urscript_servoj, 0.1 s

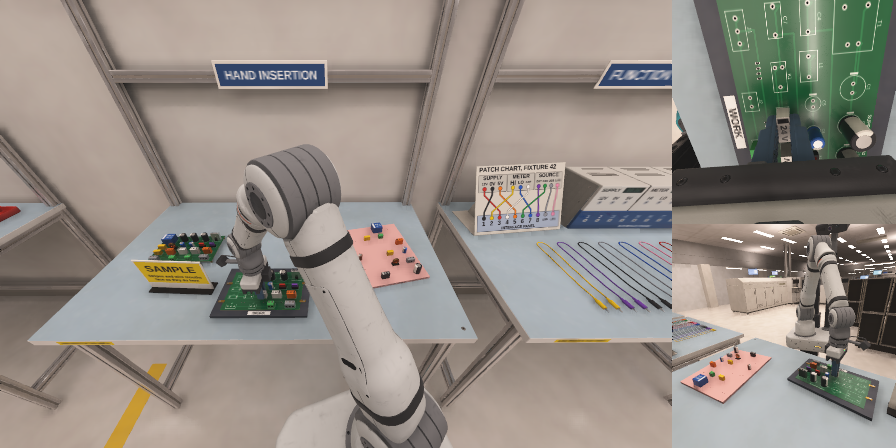R joints -27 28 112 0 40 134, 495 224 36, 0 0 -100, 96 -29 0, 12. Torso joints 474. Base. Head -17 38. Camera 6 124 658, 75 -24 -61, -30 -95 0
servoj([-0.4751, 0.4907, 1.9541, 0.0000, 0.6924, 2.3449])
rq_move(228)
set_torso([0.474])
set_base([0.000, 0.000, 0.0000])
set_head([-0.3037, 0.6597])

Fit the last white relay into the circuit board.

servoj([-0.4751, 0.4926, 1.9546, 0.0000, 0.6900, 2.3449])
rq_move(205)
set_base([0.000, 0.000, -0.0003])
